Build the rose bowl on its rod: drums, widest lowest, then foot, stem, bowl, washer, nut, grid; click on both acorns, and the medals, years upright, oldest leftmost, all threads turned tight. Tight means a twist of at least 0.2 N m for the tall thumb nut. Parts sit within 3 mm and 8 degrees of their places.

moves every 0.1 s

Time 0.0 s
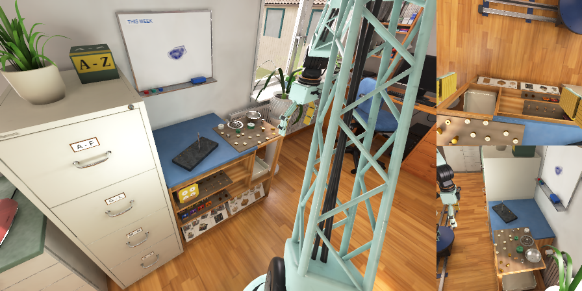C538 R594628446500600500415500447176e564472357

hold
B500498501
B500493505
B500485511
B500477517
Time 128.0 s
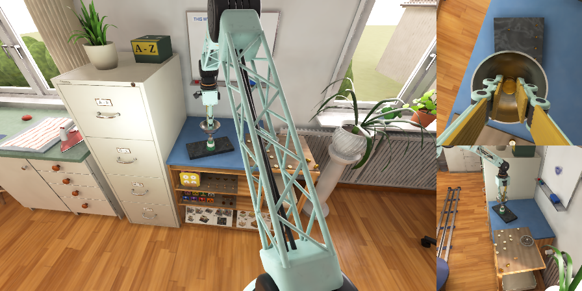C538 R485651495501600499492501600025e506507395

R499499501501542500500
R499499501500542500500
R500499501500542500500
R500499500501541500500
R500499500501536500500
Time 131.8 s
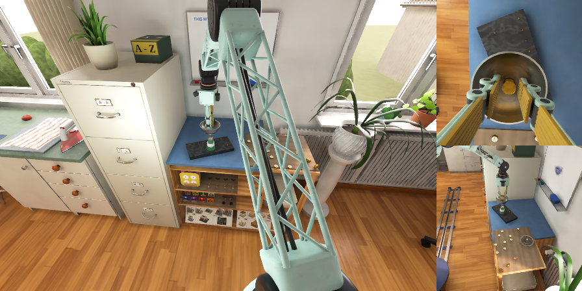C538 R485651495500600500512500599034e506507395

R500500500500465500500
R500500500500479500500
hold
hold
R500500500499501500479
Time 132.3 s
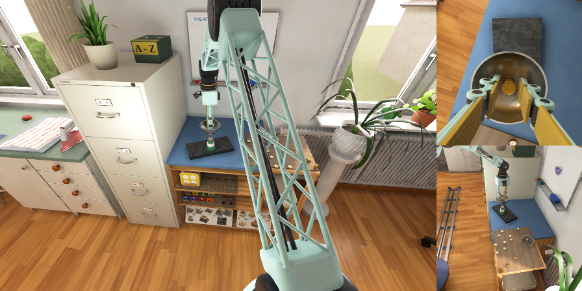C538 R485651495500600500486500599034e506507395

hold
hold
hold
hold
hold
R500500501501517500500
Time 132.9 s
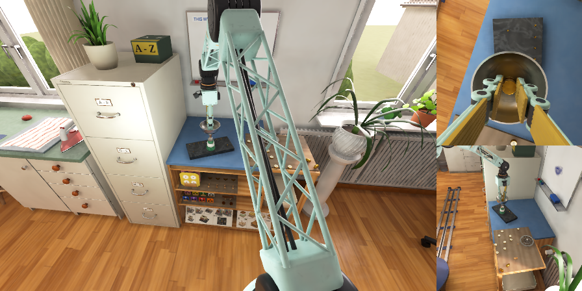C538 R485651495500600499486501599024e506507395

R500500501501533500500
R500500501500541500500
R500499501500542500500
R500499500500542500500
R500499500501540500500
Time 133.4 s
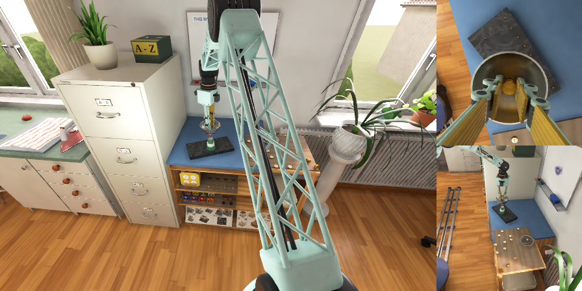C538 R485651495500600500552500585025e506507395

R500499500500534500500
R500499500500528500500
R500499500500520500500
R500499500500514500500
R500499500500510500500
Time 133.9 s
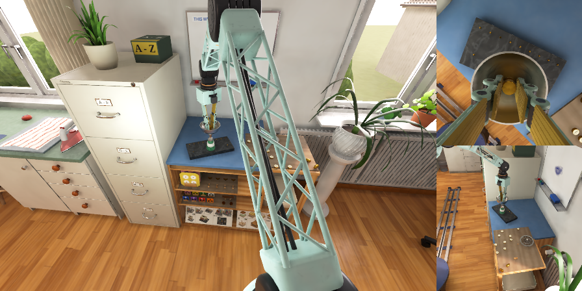C538 R485651495500600500584500554024e506507395

R500499500500507500500
R500499500500504500500
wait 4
R500498500
hold
hold
R500498500500501500510
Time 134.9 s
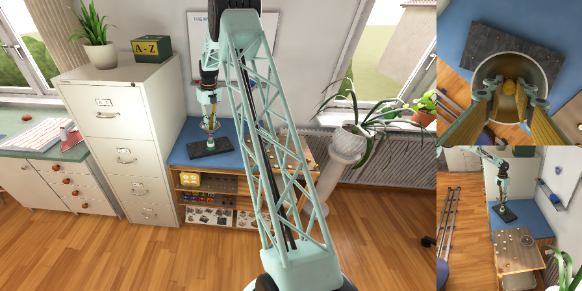C538 R485651495500600500587500549024e506507395

hold
hold
R500499499
hold
hold
hold
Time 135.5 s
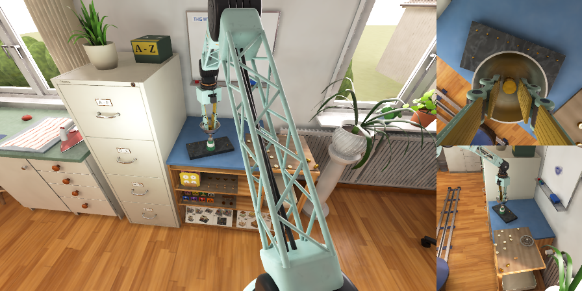C538 R485651495500600500588500548034e506507395

hold
hold
R500501500
hold
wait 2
R500500500500483500500
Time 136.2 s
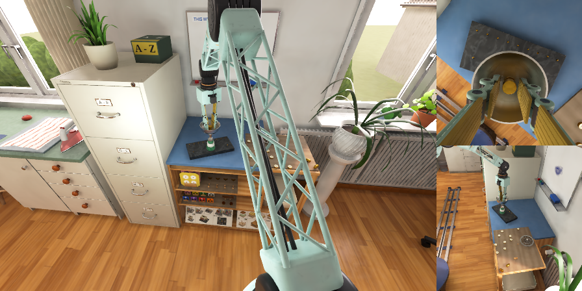C538 R485651495500600500586500550034e506507395

R500500500500466500500
R500500500500459500500
R500500500500459500500
R500500500500459500500
R500500500500459500500
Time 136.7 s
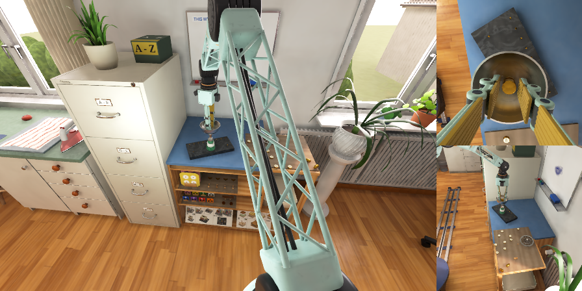C538 R485651495500600500528500596034e506507395

R500500500500459500500
R500500500500464500500
R500500500500479500500
hold
hold
R500500500500501500479
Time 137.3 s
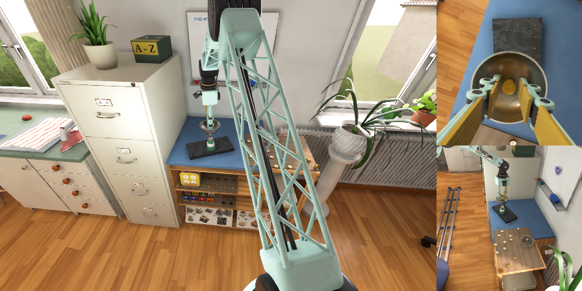C538 R485651495500600500486500599034e506507395

hold
hold
hold
hold
hold
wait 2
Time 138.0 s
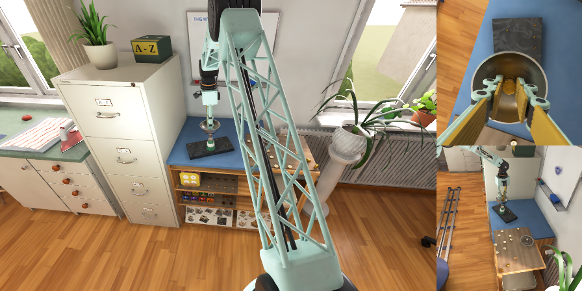C538 R485651495500600500487500599024e506507395

R500500501500517500500
R500500501500533500500
R500500501500541500500
R499499500501542500500
R499499501501541500500
